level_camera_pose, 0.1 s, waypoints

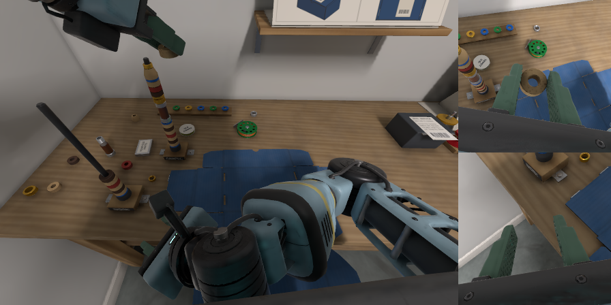R -136 357 106, -66 65 38, 49 -1 87, 43. L -93 89 294, 37 64 67, 88 0 -48, 29. Base. Head -6 49. Camera 1258, 0 75 66, 100 0 0
R466589277434565538549499587043 L477522324537564567588500452029 B500500500 E500500

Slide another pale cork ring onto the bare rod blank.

L477522324536564568588500453025 B493500575 E498496
